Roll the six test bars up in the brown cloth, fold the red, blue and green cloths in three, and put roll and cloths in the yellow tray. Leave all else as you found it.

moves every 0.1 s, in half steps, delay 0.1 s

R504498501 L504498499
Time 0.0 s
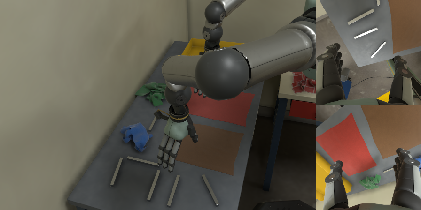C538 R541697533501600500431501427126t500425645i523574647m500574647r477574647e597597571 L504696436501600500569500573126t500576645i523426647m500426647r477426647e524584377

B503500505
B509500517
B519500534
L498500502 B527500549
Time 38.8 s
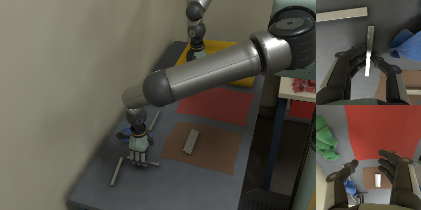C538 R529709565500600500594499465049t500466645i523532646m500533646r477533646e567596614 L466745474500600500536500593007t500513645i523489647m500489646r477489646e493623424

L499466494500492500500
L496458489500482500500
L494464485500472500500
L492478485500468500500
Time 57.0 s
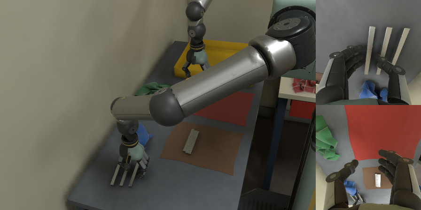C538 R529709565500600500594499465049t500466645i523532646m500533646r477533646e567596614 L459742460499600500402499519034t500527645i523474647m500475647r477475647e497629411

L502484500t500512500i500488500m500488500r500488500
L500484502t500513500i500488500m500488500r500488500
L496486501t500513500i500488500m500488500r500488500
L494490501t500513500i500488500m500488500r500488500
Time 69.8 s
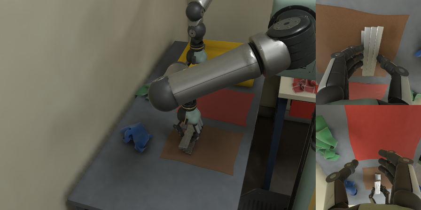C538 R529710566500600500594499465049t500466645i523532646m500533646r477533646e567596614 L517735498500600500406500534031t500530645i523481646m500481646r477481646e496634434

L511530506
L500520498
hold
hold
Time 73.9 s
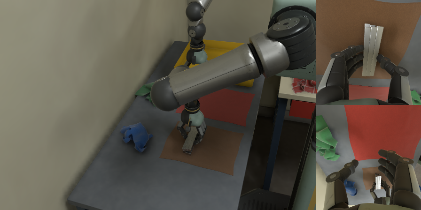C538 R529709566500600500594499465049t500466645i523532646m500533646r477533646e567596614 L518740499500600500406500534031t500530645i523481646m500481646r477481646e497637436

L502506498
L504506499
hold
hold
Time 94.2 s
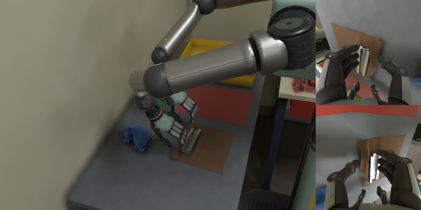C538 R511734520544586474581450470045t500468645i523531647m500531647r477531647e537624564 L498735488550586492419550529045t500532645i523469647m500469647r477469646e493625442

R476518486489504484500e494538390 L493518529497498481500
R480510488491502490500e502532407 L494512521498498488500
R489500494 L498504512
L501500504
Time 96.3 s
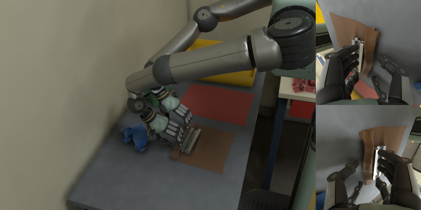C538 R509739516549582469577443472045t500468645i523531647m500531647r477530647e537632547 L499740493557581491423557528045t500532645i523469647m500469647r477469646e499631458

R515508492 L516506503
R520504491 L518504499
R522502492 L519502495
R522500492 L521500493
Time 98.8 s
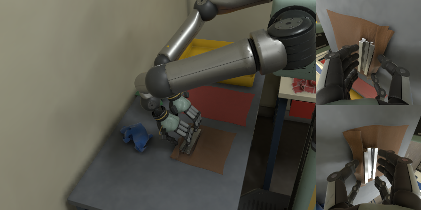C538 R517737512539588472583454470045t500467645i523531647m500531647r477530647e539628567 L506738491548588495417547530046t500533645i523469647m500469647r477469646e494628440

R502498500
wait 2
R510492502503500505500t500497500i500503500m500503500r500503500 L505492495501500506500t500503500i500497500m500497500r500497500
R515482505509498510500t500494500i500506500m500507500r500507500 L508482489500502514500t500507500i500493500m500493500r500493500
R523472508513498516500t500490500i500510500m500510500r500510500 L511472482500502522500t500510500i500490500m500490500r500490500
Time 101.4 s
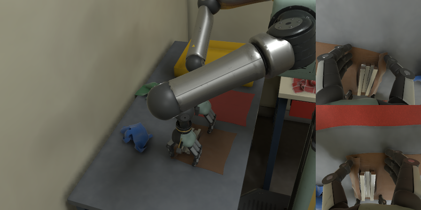C538 R527744522498600501594502465087t500448645i523551647m500553647r477553647e544628580 L507744476498600500406498534086t500552645i523448647m500448647r477448647e496628417

R495502505500500498500m500516498r500516498 L494502501i500483498m500484498r500484498
R495500505m500511498r500511498 L493500503500500500500t500507499i500488498m500489498r500494499
R493500503i500504500m500501500r500501500 L493500503t500502500i500494499r500502501
R493500503498500500500m500495501r500494501 L495498503500500500500i500502500m500503501r500505501
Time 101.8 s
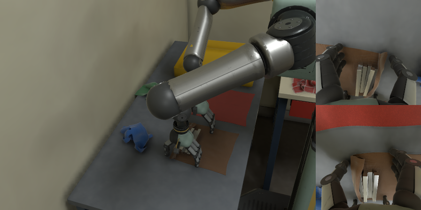C538 R526744523500600501594501465110t500440646i523560647m500568645r477568645e544628580 L505745477499600500406499534112t500562645i523431645m500432645r477436646e496628417

Rm500493501r500493501 L498498502i500508501m500507501
Rm500494501r500494501 L500498502500500500500i500508501m500508501r500504500
Ri500499500 Li500506501m500505501r500502500
hold
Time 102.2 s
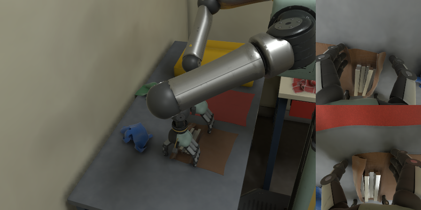C538 R525744523500600500594500465105t500438645i523561647m500561646r477561647e544628580 L505745477500600500406500534106t500562645i523439646m500439646r477440646e496628417

R502498502
Ri500499500 Lt500499500
R500500502
R498500502 Lm500501500
hold
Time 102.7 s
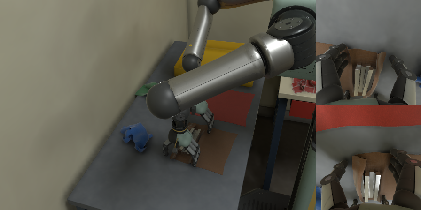C538 R525744524500600500594500465105t500438645i523560647m500561646r477560647e544628580 L505745477500600500406500534105t500562645i523439646m500439647r477440646e496628417

hold
Lm500501500
hold
R504496501501500504500 L504498499501500504500
R506492499504500513500m500498501 L506494499504500511500
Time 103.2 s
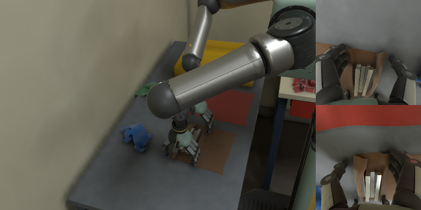C538 R525744524498600500594502465104t500439645i523560647m500561646r477560647e544628581 L505745477498600501406497534104t500561645i523439646m500440646r477440646e496628417

R509490497507500517500e495492495 L511490498506500515500
R515492496508500515500m500499500 L515492494505500517500i500501501
R519494495504500511500 L519494493504500513500
R523496494503500507500 L524496492503500507500
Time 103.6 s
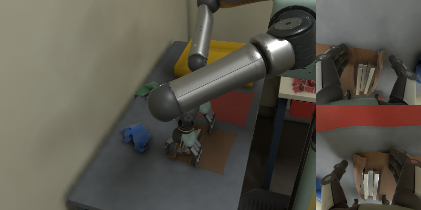C538 R527742523488599504593513466103t500439645i523560647m500559647r477560647e543627580 L508743476488599504407487534103t500561645i523441647m500441646r477440646e496628414

R521498493501500504500m500501500 L521498493501500504500m500499500
hold
Li500499499
Rm500502500r500501500 Li500498499
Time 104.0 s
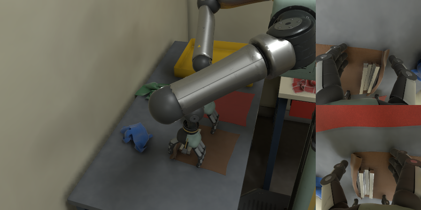C538 R529742522487599505593514466103t500439645i523560647m500560647r477560647e543628580 L509743475487599505407486534104t500561645i523441647m500440646r477440646e497629413

hold
R504500501t500503500i500497500m500497500r500497500 L504500501t500497500i500502500m500504500r500504500
R506502499498500498500t500505500i500495500m500496500r500496500 L504502501498500498500i500502500m500502500r500503500
R506504499499500494500m500496500r500496500 L504504499499500494500t500490501i500506501m500506501r500506501
R504504501497500493500i500495500m500495500r500495500 L502504500499500494500t500499500i500501500m500502500r500502500
R504504501497500493500i500495500m500495500r500495500 L502504500497500493500t500497501i500503501m500503501r500504501
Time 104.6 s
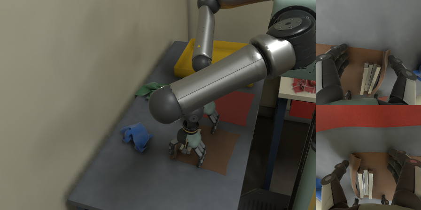C538 R530743522491600503593510466095t500443645i523555647m500555647r477556647e544628580 L510743475491600504407490534094t500556645i523444647m500444647r477444647e497629413

R504504499497500493500t500502500m500496500 L502504500497500493500t500491501i500506501m500506501r500507501
R504504499499500494500t500503500 L502504500499500494500t500502500i500499500m500501500r500501500
R504504499499500494500t500503499 L502504500499500496500t500502499m500499499r500498499
R504502499499500496500t500505500i500496500m500496500r500496500 L500504500499500496500t500505499m500497499r500495499
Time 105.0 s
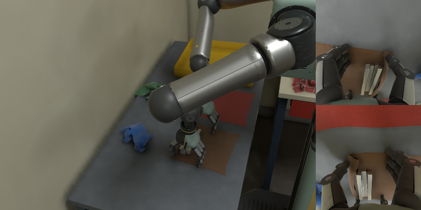C538 R530744521496600502594505465090t500444645i523552647m500552646r477552647e544628580 L510744475496600502406495534090t500554646i523446647m500446647r477447647e496629415

R504502501t500513500i500492500m500492500r500492500 L502502500i500497499r500497500e497496508
Rt500516500i500490500m500490500r500490500
Rt500510500i500493500m500493500r500493500 Li500497499
Rt500504500m500495500r500495500 Li500498500
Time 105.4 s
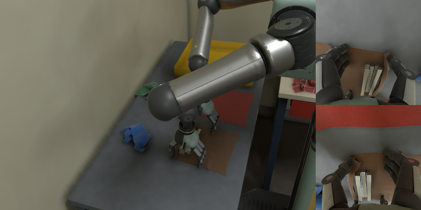C538 R531744521497600501594503465068t500457645i523543647m500544646r477544646e544629580 L510744475498600501406497535096t500557645i523444646m500444646r477444647e496628415

Rt500499500i500498500m500497500
R500500502500500500500t500498500i500499500m500499500r500499500 L500500500t500502500i500498501m500498501r500498500
R493502503499500496500t500491501i500508501m500507501r500507501 L495502503498500498500t500506500i500494500m500495500r500494500
R489502506497500493500t500482500i500518501m500517501r500517501 L489502506497500493500t500509500i500490500m500491500r500490500
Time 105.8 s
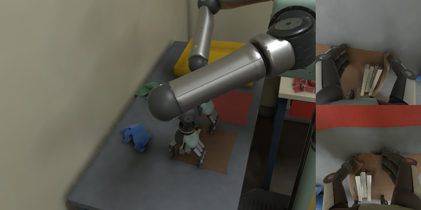C538 R530744521499600501594501465070t500455646i523543647m500543646r477544647e544628580 L510745475499600501406498534099t500559645i523441647m500442647r477442647e496628416

R486502508t500481500i500520500m500519500r500519500 L487502506t500511499i500486499m500487499r500488499
R489502506498500498500t500479498i500516499m500519499r500517499 L489502504498500498500t500511499m500490500r500492500
Rt500482497r500509499 L495502503t500510499i500497500m500495500
Rt500485496m500506499 Lt500508498m500500501
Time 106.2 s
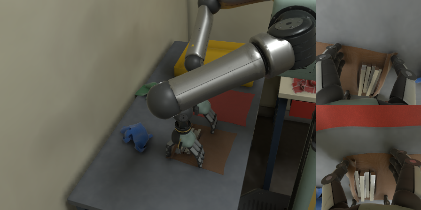C538 R528744523501600499594499465115t500433645i523564647m500566647r477564647e544628581 L508745476501600500406501535124t500571645i523429646m500430646r477430647e495628417

Rt500493498m500501500r500501500 Lt500506499i500503501r500501500
Rt500498499m500498500 Lm500501500
Rt500503501 Lt500502500
Rt500504502 Lt500499500
R502500498t500504502
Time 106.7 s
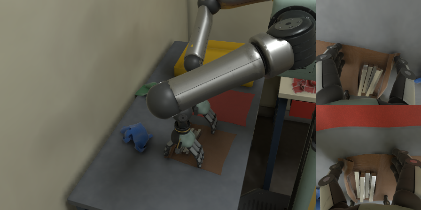C538 R528744522501600499594498465116t500431644i523564647m500564646r477565647e544628580 L508745476501600500406501535126t500575644i523431647m500431647r477431647e495628417

R502500498t500503501 Lt500497501
Rt500503501
Rt500504501 Lt500497501
Lt500496501
Lt500496502
R500498500499500496500t500503501 L500498500499500496500
R495496503497500493500 L496496501497500493500t500497502
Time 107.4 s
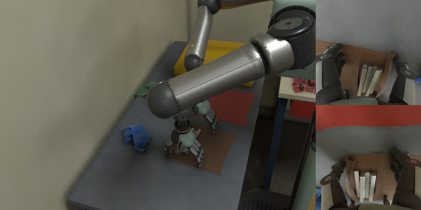C538 R528744522501600499594498465113t500433645i523564647m500564646r477565647e544628580 L508745476501600500406501535124t500572644i523431647m500431647r477431647e495628418

R491494507496500489500 L491494503496500489500t500496501
R486490508494500485500t500502500 L489492504494500485500
R484490509493498483500 L485490504493500483500
R484490509493500483500 L485490504493500483500
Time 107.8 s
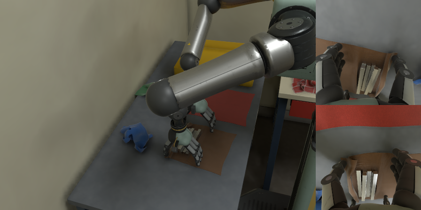C538 R526743523510599496593489466111t500436645i523564647m500564646r477565647e543627580 L506743476509600497407510535120t500568646i523431647m500431647r477431647e494626420

R482492509494500485500t500499500 L483492505494498487500t500501500
R480494511496500487500 L483494505496498489500t500503500
R480496511497500491500t500498500 L481494505497500491500t500503499
R482496511497500493500t500498499 L481494507497500493500t500502499
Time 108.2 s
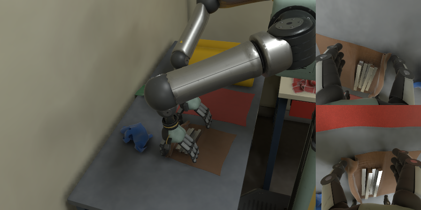C538 R521741525520598492592478466111t500436645i523564647m500564646r477565647e542626578 L501742477519598493408520533121t500569646i523431647m500431647r477431647e494626424

R482498511t500497499 L481496507
R480500513 L481496507498500498500
R480500511 L481498507
R482500509t500498500 L483498507
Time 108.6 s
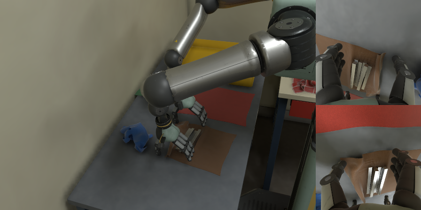C538 R517741527522597491591476467112t500434645i523564647m500564646r477565647e541625577 L497741479521597492408522533122t500570645i523431647m500431647r477431647e493625427

R485500508 L485498506
R488500508 L487498504
R495500505
hold
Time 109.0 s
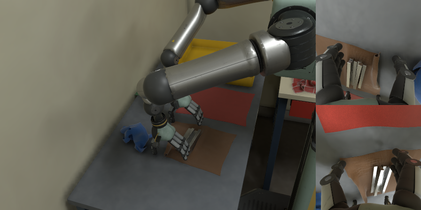C538 R514741529522597492591476467113t500433645i523564647m500564646r477565647e541625576 L494741480521597492408522533122t500570645i523431647m500431647r477431647e493625429

hold
hold
L502496500t500499500m500501500r500501500
L500494500t500495500i500504500m500505500r500505500
L500490500t500492500i500508500m500508500r500508500
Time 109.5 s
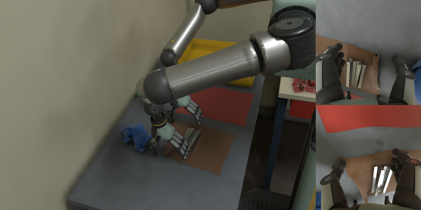C538 R513741529522597492591477467113t500434645i523564647m500564646r477565647e541625576 L494741480521597492408522533119t500569645i523432647m500433647r477433647e493625429

L500486500t500490500i500510500m500510500r500510500
L500486500t500491500i500511500m500511500r500510500
L500486500t500493500i500511500m500511500r500511500
L502486498t500494500i500511500m500511500r500511500
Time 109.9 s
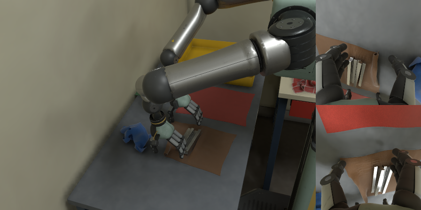C538 R513741529522597492591477467113t500434645i523564647m500564646r477565647e541625576 L493738480521597492408522533096t500559645i523445647m500445647r477445647e493623428

L504486499t500494500i500511500m500511500r500512500
L507488497t500493500i500511500m500512500r500512500
L509490497500500498500t500492500i500511500m500510500r500510500
L511492496t500491500i500504500m500505500r500505500
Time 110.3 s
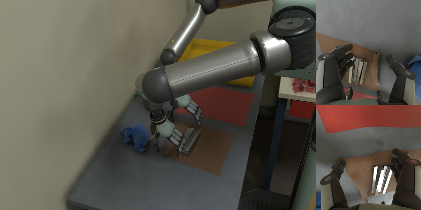C538 R513741529522597492591477467113t500434645i523564647m500564646r477565647e541625576 L494736479521597492409523533076t500552645i523458647m500459647r477459647e493622426

Rt500499500 L511492494t500491500i500504500m500503500r500503500
Rt500500501 L509494495498500500500t500490500m500502500
L509496497t500500499m500503500r500503500
Lt500493499i500507499m500507499r500506499
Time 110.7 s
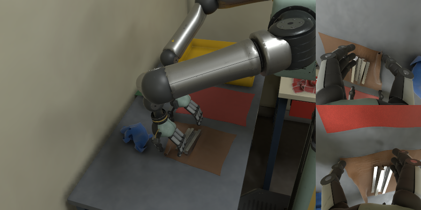C538 R513741529522597492591477467113t500434645i523564647m500564646r477565647e541625576 L496735478522597492409523533064t500543645i523461647m500462647r477462647e493622425

Rt500500499 Lt500499500i500501500m500501500r500501500
Li500501500
Lt500498500i500498500m500497500r500497500
Lt500499500i500497500m500496500r500496500
Rt500499500 L506500501502500502500t500503500i500493500m500494500r500494500
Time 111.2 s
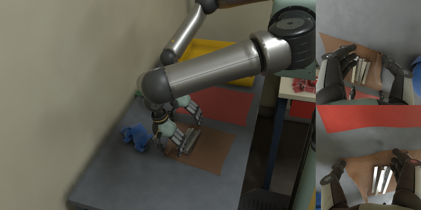C538 R513741529522597492591477467112t500434645i523564647m500564646r477565647e541625576 L496735478522597492409524533061t500541645i523463647m500462646r477462646e493622425

L511504504503500507500t500507500i500491500m500491500r500491500
L517508505504500511500t500511500i500489500m500489500r500489500
L519510505504500513500t500512500i500488500m500488500r500488500
L516512503504500513500t500513500i500488500m500488500r500488500
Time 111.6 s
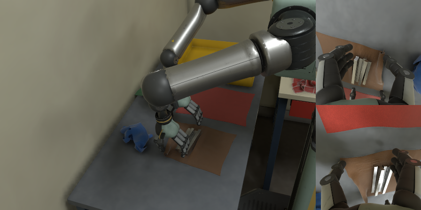C538 R513741529522597492591477467113t500434645i523564647m500564646r477565647e541625576 L499737479514599495407515534085t500552645i523449647m500449647r477449647e493623423

L514516502504500513500i500491500m500491500r500491500
L514518502504500511500
L514518500504500511500
L514514498504500511500e503506494
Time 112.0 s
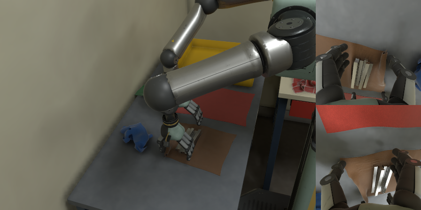C538 R513741529522597492591477467113t500434645i523564647m500564646r477565647e541625576 L501741479506600498406506534098t500558645i523443647m500443647r477442647e494625421

L517512495505500509500e503506494
L517512495505500509500
L519512493503500509500
L517508495503500507500
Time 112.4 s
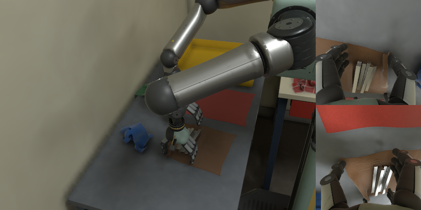C538 R513741529522597492591477467113t500434645i523564647m500564646r477565647e541625576 L504744478500600500406500534099t500559645i523443647m500442647r477442647e495627419

L511506498501500504500
L506502499
Rt500500501 L504500501500500502500
hold
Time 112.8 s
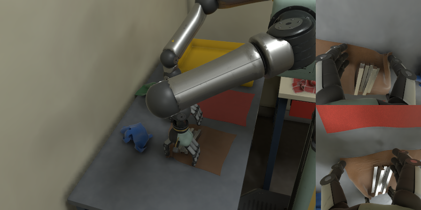C538 R513741529522597492591477467113t500434645i523564647m500564646r477565647e541625576 L505745477498600500406498534099t500559645i523442647m500442647r477442647e495628418

hold
L498502502500500498500t500502500i500499500m500499500r500499500
L493502505499500496500t500505500i500494500m500495500r500495500
Rt500500499 L489502506499500496500t500508500i500490500m500492500r500490500
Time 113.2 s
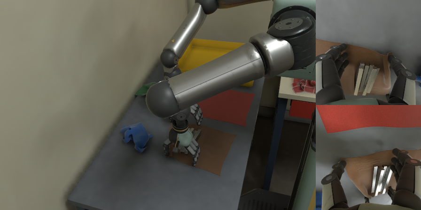C538 R513741529522597492591477467113t500434646i523564647m500564646r477565647e541625576 L504745478500600500406500534104t500561645i523439647m500440647r477439647e495628419

L489502506499500496500t500512499i500486499m500490500r500489500
L493500503t500512500i500490500m500490500r500491500
R502500500 L498500502t500513498i500496500m500494500
Lt500508498
